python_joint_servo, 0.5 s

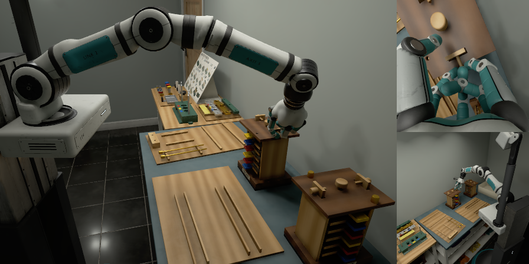R joints 1 61 52 27 71 54, 773 98 228, -2 43 -90, 42 -82 -39, 53, tips 0 -70 147, 14 -1 147, -12 -17 93, 8 -11 123, -13 -4 146. Torso joints 852. Base. Camera 520 -747 647, -3 90 -44, 100 3 -1
arm.servo_j([0.013, 1.060, 0.908, 0.470, 1.234, 0.946])
arm.gripper.move(0.053)
arm.move_thumb(0.000, -0.070, 0.147)
arm.move_index(0.014, -0.001, 0.147)
arm.move_middle(-0.012, -0.017, 0.093)
arm.move_ring(0.008, -0.011, 0.123)
arm.move_little(-0.013, -0.004, 0.146)
torso.move(0.852)
base.move(0.000, 0.000, 0.000)

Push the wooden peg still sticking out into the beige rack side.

arm.servo_j([0.028, 1.080, 0.875, 0.468, 1.252, 0.937])
arm.gripper.move(0.054)
arm.move_index(0.007, -0.002, 0.144)
arm.move_middle(-0.012, -0.017, 0.094)
arm.move_little(-0.007, -0.005, 0.144)
base.move(0.000, 0.000, 0.001)
